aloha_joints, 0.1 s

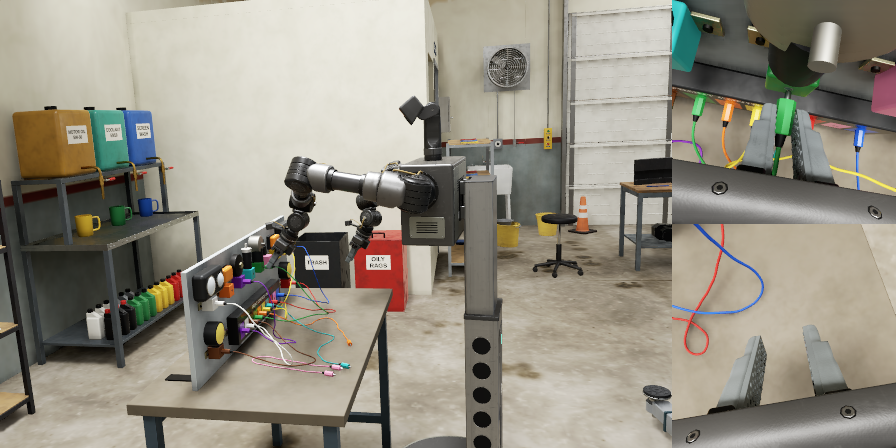R joints 90 53 -117 129 -56 -44 -24, 480 -320 985, 50 0 -87, 0 -100 0, 33. L joints 103 3 -124 86 -58 -21 1, 668 83 1054, 58 7 -81, 12 -99 0, 15. Torso joints 857. Base. Camera -303 2064 1584, 33 -93 -17, -95 -32 -5
[1.799, 0.050, -2.166, 1.508, -1.008, -0.367, 0.020, 0.13, 1.578, 0.923, -2.044, 2.244, -0.983, -0.771, -0.414, 0.30, 0.857, 0.000, 0.000, 0.000]

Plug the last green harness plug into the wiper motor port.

[1.788, 0.047, -2.171, 1.457, -0.988, -0.348, -0.022, 0.07, 1.577, 0.922, -2.043, 2.236, -0.979, -0.766, -0.420, 0.30, 0.857, 0.000, 0.000, 0.000]
